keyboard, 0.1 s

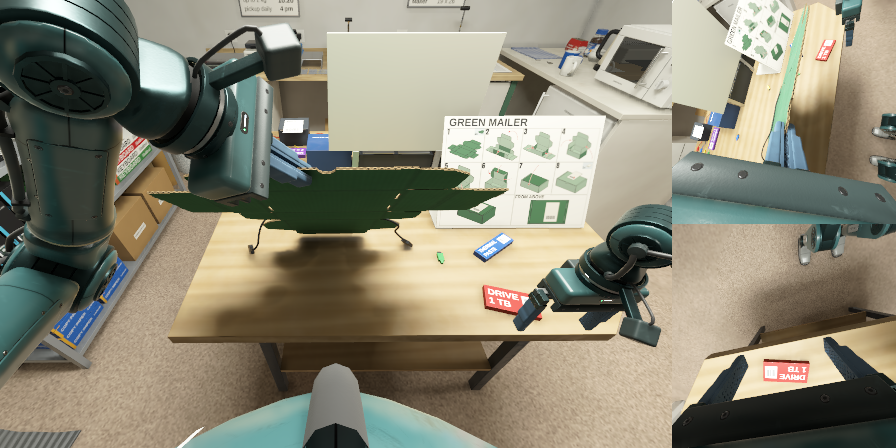R 370 447 237, 0 100 0, -100 0 -2, 105. L -43 182 282, 49 72 49, 1 56 -83, 3. Base. Head 0 43. Camera 560, 0 68 73, 100 0 0

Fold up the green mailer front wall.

L> r11 s3 x2
